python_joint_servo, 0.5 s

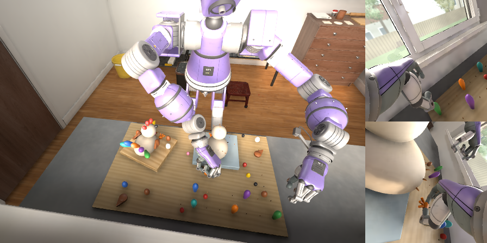R joints 126 9 -139 98 19 -31 73, 535 31 36, 38 -17 -91, 41 91 0, 6, tips 18 30 106, 19 59 108, 7 44 67, -10 41 59. L joints 64 56 -35 87 82 -38 -9, 628 279 158, 31 -32 -90, -87 29 -40, 26, tips 17 -18 106, 16 -75 108, 6 -43 74, -10 -40 66. Torso joints 435. Base. Camera 911 -11 728, -69 -10 -72, -14 99 0
right.servo_j([2.191, 0.162, -2.432, 1.716, 0.340, -0.532, 1.273])
right.gripper.move(0.006)
right.move_thumb(0.018, 0.030, 0.106)
right.move_index(0.019, 0.059, 0.108)
right.move_middle(0.007, 0.044, 0.067)
right.move_ring(-0.010, 0.041, 0.059)
left.servo_j([1.120, 0.973, -0.609, 1.522, 1.428, -0.656, -0.155])
left.gripper.move(0.026)
left.move_thumb(0.017, -0.018, 0.106)
left.move_index(0.016, -0.075, 0.108)
left.move_middle(0.006, -0.043, 0.074)
left.move_ring(-0.010, -0.040, 0.066)
torso.move(0.435)
base.move(0.000, 0.000, 0.000)

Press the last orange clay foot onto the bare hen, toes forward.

right.servo_j([2.369, 0.282, -2.231, 2.011, 0.696, -0.676, 0.927])
right.gripper.move(0.004)
right.move_thumb(0.018, 0.032, 0.106)
right.move_index(0.019, 0.056, 0.106)
right.move_ring(-0.010, 0.041, 0.060)
left.servo_j([1.110, 0.967, -0.613, 1.510, 1.432, -0.649, -0.167])
left.move_thumb(0.016, -0.018, 0.107)
left.move_index(0.016, -0.076, 0.108)
left.move_ring(-0.010, -0.040, 0.065)
torso.move(0.440)
